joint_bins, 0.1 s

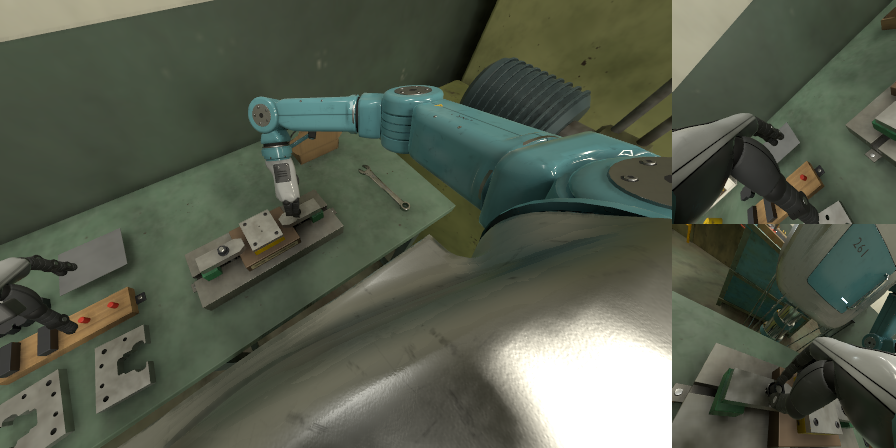R joints 74 23 -84 67 108 -96 -112, 430 -133 959, -1 0 -100, -91 42 1, 5, tips 14 32 124, 16 61 125, 7 43 70. L joints 18 27 2 132 27 -105 17, 424 294 1051, 0 0 -100, -100 0 0, 96, tips 15 12 123, 21 -106 124, 4 -106 125. Torso joints 400. Base. Head -34 59. Camera 96 -37 1440, 42 -28 -86, -55 -83 0

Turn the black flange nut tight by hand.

122 142 134 145 126 152 164 0 128 128 128 128 128 128 128 128 127 128 128 128 128 128 128 128 255 128 128 128 128 128 128 128 128 128 128 128 128 128 128 128
